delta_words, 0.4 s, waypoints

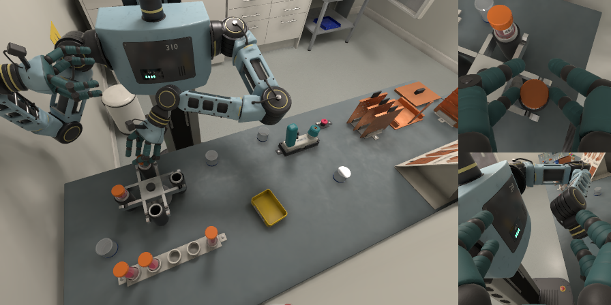R -336 354 480, 90 16 41, 35 29 -89, 85, tips 19 -51 131, 19 51 131, -19 51 131, -19 -51 131. L -266 589 376, -51 71 -48, -68 1 73, 23, tips 19 21 130, 19 -17 129, -19 -24 131, -19 24 131. Base. Camera 1541, 3 82 57, 100 -4 0

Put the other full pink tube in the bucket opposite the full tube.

R right 0 tipaway 0 close 1t500500500i500500499m500500499r500500499 L right 4 up 24 near 4 tipaway 0 open 20t500507501i500488501m500494500r500506500
